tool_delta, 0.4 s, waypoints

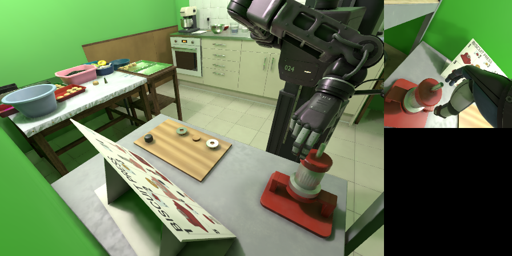R 245 288 303, -2 100 3, -79 0 -61, 56, tips 12 3 104, 20 72 106, 5 72 106, -8 34 55, -18 33 50. Base. Camera 1327, -4 58 81, 100 7 0

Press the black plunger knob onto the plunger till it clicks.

R401538521499489485490t501509500i500496500m500494499r500500499l500500499 B500500500
